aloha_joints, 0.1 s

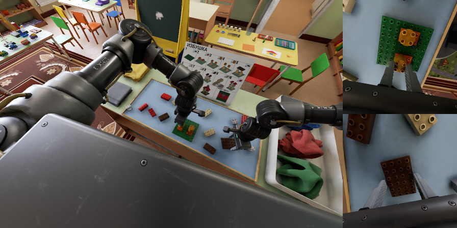R joints 87 33 -123 120 -61 -19 -112, 402 -238 36, -1 0 -100, 97 26 -1, 63. L joints 89 5 -114 110 -67 -9 95, 415 58 75, 0 0 -100, -99 15 0, 25. Torso joints 728. Base. Camera 128 21 668, 47 16 -87, 33 -95 0
[1.559, 0.092, -1.994, 1.927, -1.177, -0.164, 1.652, 0.22, 1.515, 0.569, -2.139, 2.097, -1.059, -0.334, -1.952, 0.57, 0.728, 0.000, 0.000, 0.000]

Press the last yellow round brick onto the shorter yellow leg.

[1.557, 0.094, -1.996, 1.925, -1.176, -0.165, 1.649, 0.33, 1.503, 0.563, -2.143, 2.088, -1.056, -0.352, -1.954, 0.57, 0.728, 0.000, 0.000, 0.000]
